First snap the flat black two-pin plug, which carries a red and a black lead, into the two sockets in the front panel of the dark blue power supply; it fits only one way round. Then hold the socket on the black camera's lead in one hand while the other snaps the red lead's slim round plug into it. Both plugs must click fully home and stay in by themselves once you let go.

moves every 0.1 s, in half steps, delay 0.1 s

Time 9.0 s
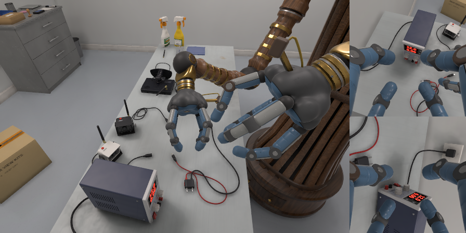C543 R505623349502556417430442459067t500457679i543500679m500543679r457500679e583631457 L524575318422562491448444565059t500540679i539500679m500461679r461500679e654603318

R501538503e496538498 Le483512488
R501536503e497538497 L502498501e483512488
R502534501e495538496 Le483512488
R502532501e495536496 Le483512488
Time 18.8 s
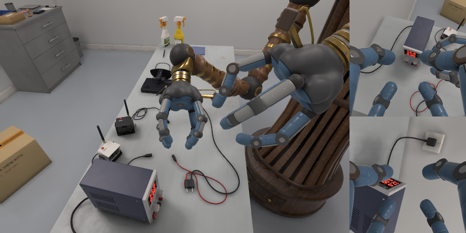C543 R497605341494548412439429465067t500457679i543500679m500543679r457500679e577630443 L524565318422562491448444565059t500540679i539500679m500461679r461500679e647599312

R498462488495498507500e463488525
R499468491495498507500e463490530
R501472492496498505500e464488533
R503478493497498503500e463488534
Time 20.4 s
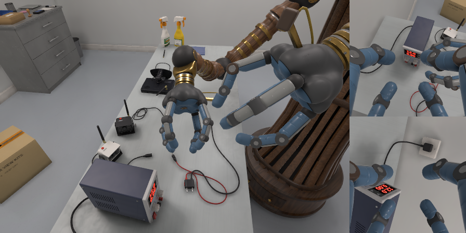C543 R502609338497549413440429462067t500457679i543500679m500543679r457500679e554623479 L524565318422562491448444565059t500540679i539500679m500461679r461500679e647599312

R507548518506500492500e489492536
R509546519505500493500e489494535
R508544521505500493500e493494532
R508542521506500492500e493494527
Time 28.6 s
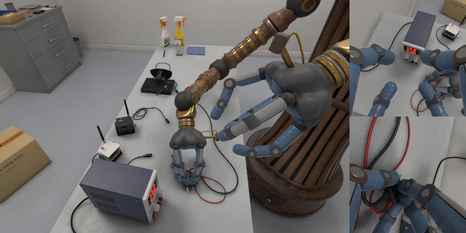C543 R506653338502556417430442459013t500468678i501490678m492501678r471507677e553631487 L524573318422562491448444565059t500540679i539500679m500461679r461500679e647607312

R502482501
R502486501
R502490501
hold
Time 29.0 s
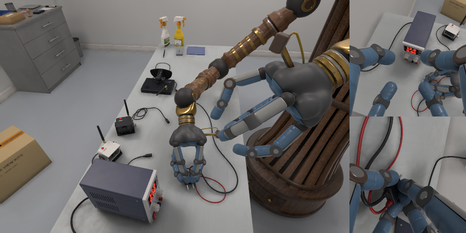C543 R506650338502556417430441459013t500468678i501491679m492501679r471507677e552631487 L524573318422562491448444565059t500540679i539500679m500461679r461500679e647607312

hold
hold
R502496494502516501500 L486506503
R503494488503530499500 L469516502
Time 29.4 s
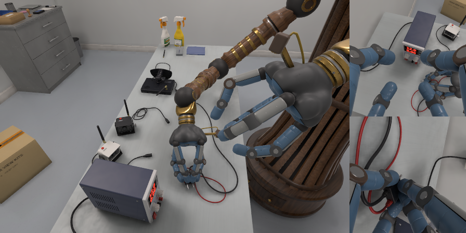C543 R505649338498556417428442462013t500468678i501491679m492501679r471507677e552631487 L522574318422562491448444565059t500540679i539500679m500461679r461500679e646607313

R504492485503536499500t500510496i483509491m508484491r514493494 L462518501
R502490486502536501500t500511495i481509489m508482489r516493492e518516479 L464518502
R503490484502536501500t500513494i479510487m508479487r518493491e518514473 L464518502
R502490486502536501500i477510486m509478486r519493490e521516466 L463518504
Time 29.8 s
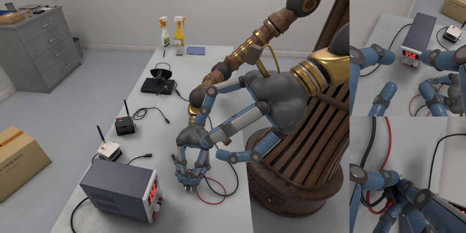C543 R504648334475558423419443484012t500469678i500490679m491500679r471507677e557635483 L512579318422562491448444565059t500540679i539500679m500461679r461500679e643607315

R502490486502538501500t500514494r519493491e522516459 L463516504
R502490486502538501500e520512454 L466516503
R503490484502536501500e518506449 L464516502
R503490484502538501500e514500447 L464518502
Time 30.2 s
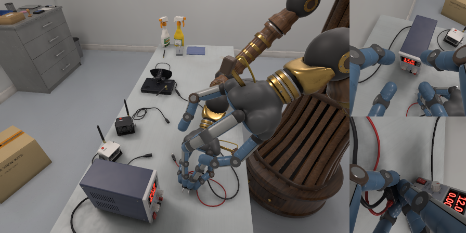C543 R503646331457559432418443503012t500469678i500490679m491500679r471508677e561638474 L505583319422562491448444565059t500540679i539500679m500461679r461500679e639606318

R503494484502538501500 L464518502
R500494485499536502500 L464518502
R499498487498536504500 L464518502
R499504487498538506500 L466516503e483490508
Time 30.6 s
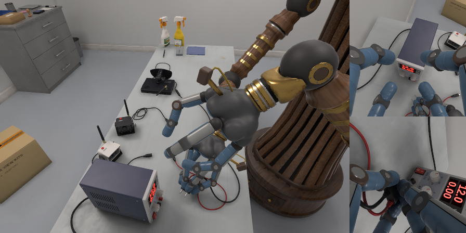C543 R502646329440559446422443525012t500469678i500490679m491500679r471508677e564638463 L496587319422562491448444565059t500540679i539500679m500461679r461500679e635605321

R499504487496538505500 L466516503
R499504487496536505500 L464516502
R499504487496536505500 L464518502
R498504488496536505500e508476440 L465518505
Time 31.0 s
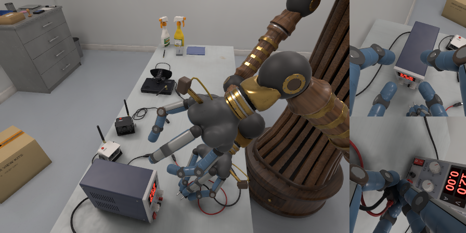C543 R501647326424555465435442550012t500469678i500490679m491500679r471508677e568636451 L486592319422562491448444565059t500540679i539500679m500461679r461500679e631602323

R497504488496536505500e507470438 L466520503
R497504486496536505500e512468431 L466522503
R497504486496536505500e514464428 L469524502
R497504486495536507500e516458426 L471524501
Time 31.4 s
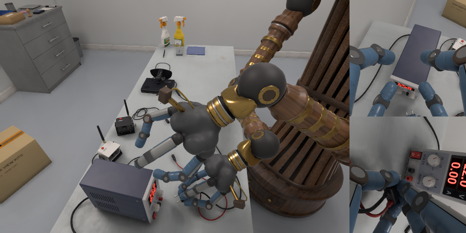C543 R499648324416552483451443566012t500469678i500490679m491500679r471508677e570629438 L479597319422562491448444565059t500540679i539500679m500461679r461500679e627601326

R497506486497536507500 L473528502
R497506488497534507500 L474530500
R497506488497534507500 L477532497
R496506489499532508500 L478528499
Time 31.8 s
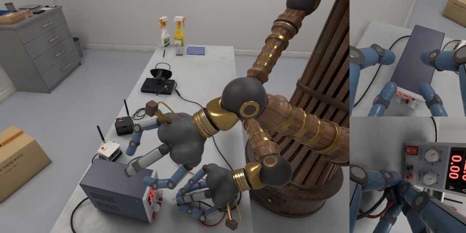C543 R497650321412546508477442578012t500469678i500490679m491500679r471508677e576619421 L472605318422562491448444565059t500540679i539500679m500461679r461500679e625600329

R501502494498520506500 L487516501
hold
hold
hold
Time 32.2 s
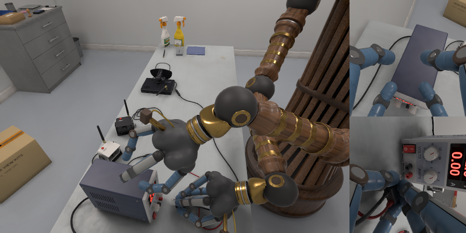C543 R497651320411545513483443580012t500469678i500490679m491500679r471508677e579614414 L471606318422562491448444565059t500540679i539500679m500461679r461500679e624600331

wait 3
L503498503
hold
hold
L501496503
hold
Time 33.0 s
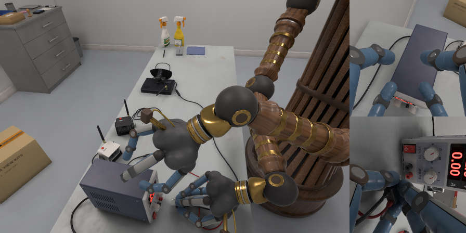C543 R497651320411545513482443580012t500469678i500490679m491500679r471508677e579614414 L471607318422562491448444565059t500540679i539500679m500461679r461500679e624601331

Re499498493 Le495496496
R501496503e496506494 Le493500495
Re496512494 L501496503e492504499
Re496514494 Le489508500
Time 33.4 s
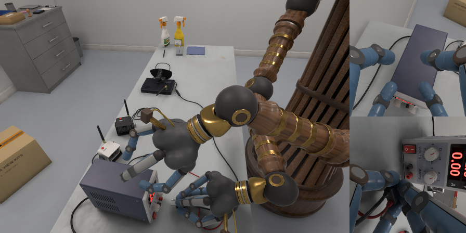C543 R497651320412545512482442580012t500469678i500490679m491500679r471508677e578616415 L471606318422562491448444565059t500540679i539500679m500461679r461500679e623601329

Re496518494 Le489510500
Re494522493 Le489512500
Re494524493 Le487512499
Re494524493 Le487514499
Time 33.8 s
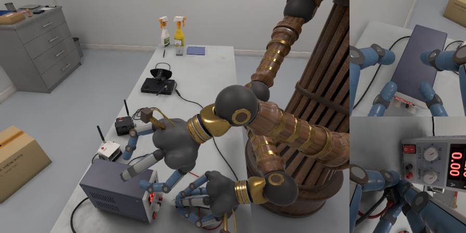C543 R497651320412545512482443580012t500469678i500490679m491500679r471508677e576623415 L471606318422562491448444565059t500540679i539500679m500461679r461500679e622605329

Re494522493 Le487512499
R501496503e495522491 Le489512500
Re495522491 Le488512502
Re495522491 Le488512502
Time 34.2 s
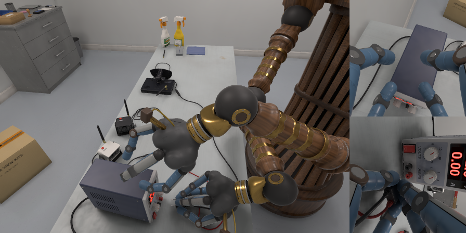C543 R497650320412545512482443580012t500469678i500490679m491500679r471508677e574629415 L471606318422561491448444565059t500540679i539500679m500461679r461500679e620609328

Re495520491 Le488512502
Re495520491 Le490512502
Re497516492 L501498503e490508502
Re499510493 Le492506503
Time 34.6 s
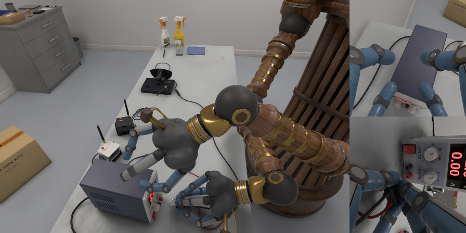C543 R497650320412545512482443580012t500469678i500490679m491500679r471508677e573634414 L471606318422562491448444565059t500540679i539500679m500461679r461500679e619612328

R501500503e499506493 Le494504504
Re501504494
hold
hold
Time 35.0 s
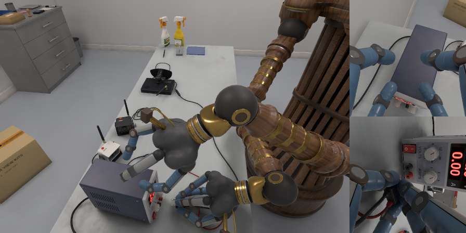C543 R497651320412545513482443580012t500469678i500490679m491500679r471508677e572636414 L471606318422562491448444565059t500540679i539500679m500461679r461500679e618612328

R496502498501512503500 L501506503
R492506494499522506500 L499512502
R493504491498522506500 L498512499
R494504493498520506500 L499510502
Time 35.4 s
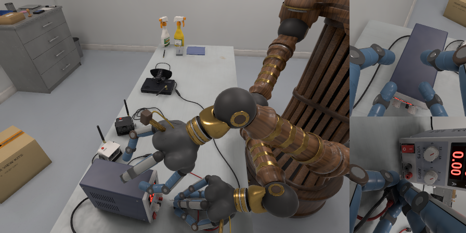C543 R495652319413542525496442582012t500469678i500490679m491500679r471508677e578628405 L471609318422562491448444565059t500540679i539500679m500461679r461500679e618613328

R492500499498516504500 L500510504
R487498505497508501500 L499512502
R485498509 L497512501
R488500508 L497514503
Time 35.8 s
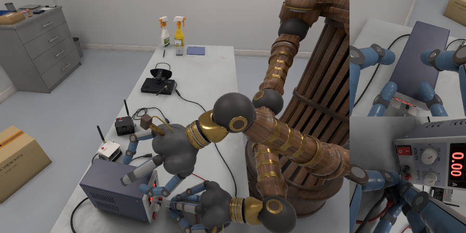C543 R493652319414541530502443582012t500469678i500490679m491500679r471508677e582619399 L470611318422562491448444565059t500540679i539500679m500461679r461500679e618615329

R493498506
L501502503
hold
hold
hold
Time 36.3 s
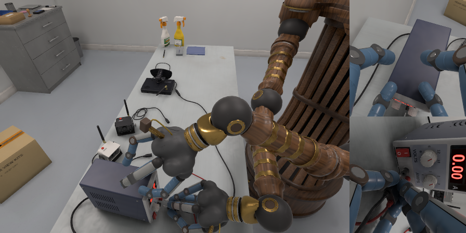C543 R491652319414541530502443582012t500469678i500490679m491500679r471508677e582619399 L470613318422562491448444565059t500540679i539500679m500461679r461500679e618616329

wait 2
R501496509
hold
L502498505
R502498505
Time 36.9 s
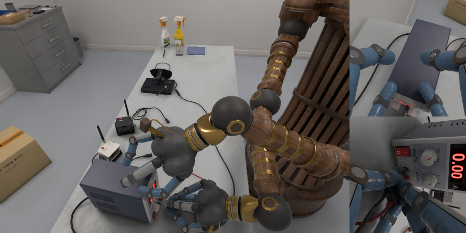C543 R491652320414541530501443582012t500469678i500490679m491500679r471508677e581620400 L470613318422562491448444565059t500540679i539500679m500461679r461500679e618616329

L501498503
hold
R498494504
R497492503499502497500
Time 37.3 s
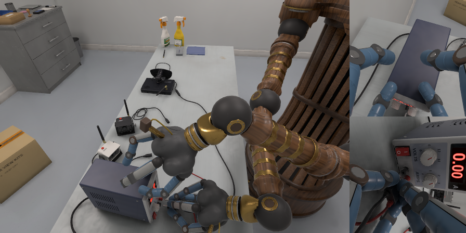C543 R491652320414541530502443582012t500469678i500490679m491500679r471508677e581620400 L470613318422562491448444565059t500540679i539500679m500461679r461500679e618616329

R498494504
R500494504498502499500
hold
hold
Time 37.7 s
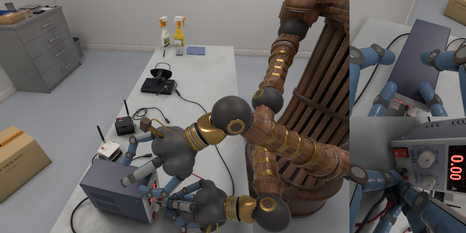C543 R490651320415542531502444583012t500469678i500490679m491500679r471508677e582617398 L470613318422562491448444565059t500540679i539500679m500461679r461500679e618616329

hold
R502498505
hold
R502498505
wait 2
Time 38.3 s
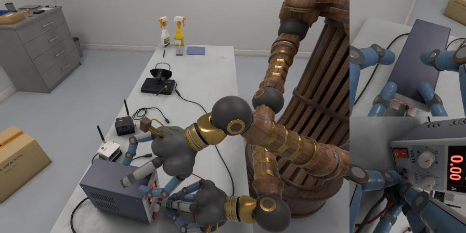C543 R490652320415542531502444583012t500469678i500490679m491500679r471508677e582617398 L470613318422562491448444565059t500540679i539500679m500461679r461500679e618616329

R499498506
R495498507
R495496507
R495496507
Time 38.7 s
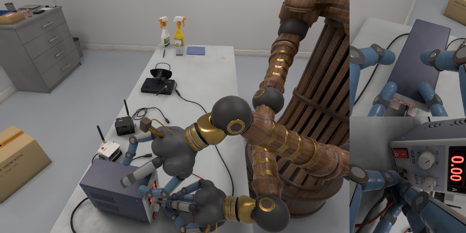C543 R489652320415542531502444583012t500469678i500490679m491500679r471508677e582616397 L470613318422562491448444565059t500540679i539500679m500461679r461500679e618616329

hold
hold
hold
R499498506501500503500 L501504503
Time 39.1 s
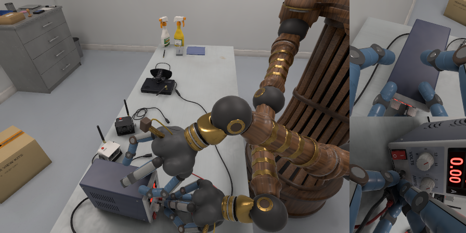C543 R489652320415542531502444583012t500469678i500490679m491500679r471508677e582615397 L470613318422562491448444565059t500540679i539500679m500461679r461500679e618616329

R499498506501500507500 L502512501
R497498507501500507500 L502516501
R496498509501500507500 L501514503
R496498509501498509500 L501512503
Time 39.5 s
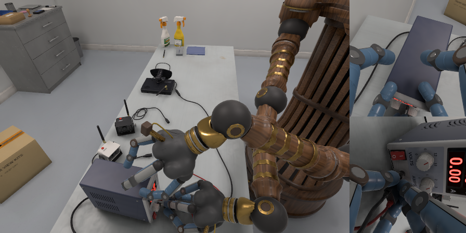C543 R489652320413538532505443582011t500469678i499490679m491500679r471508677e584615396 L470616318422561491448444565059t500540679i539500679m501461678r461501678e619618329

R494498508501498507500 L501514503
R490498509502500505500 L498514504
R487498510 L498516504m497497501r497497501
R489498510 Lr496496501
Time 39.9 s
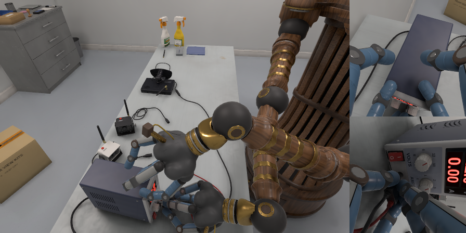C543 R488652320412534532507442581011t500470678i499490679m490500679r471508677e585614396 L471616318422561491449444565056t500540679i539500679m503464678r464503678e619619329

R487498510 Lm495495502r495495502
R483498510 Lm494494502r494494502
R482496512 L497514501r493494502
R481498514t500512494r519491491 Lm493493503r493494502
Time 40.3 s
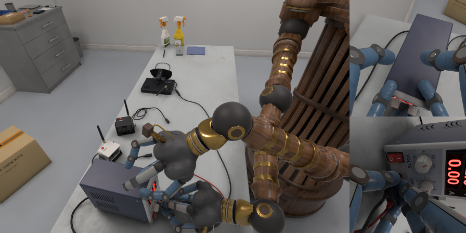C543 R487652320412535532506442581010t500470678i499490678m490500679r471508677e586612394 L471616318422561491449444565056t500540679i539500679m503464678r464503678e619618329

R480498515 Lr492493502
R481498514 Lm493492503
Lm492491503r492492502
R493498510 L498514504r491492502
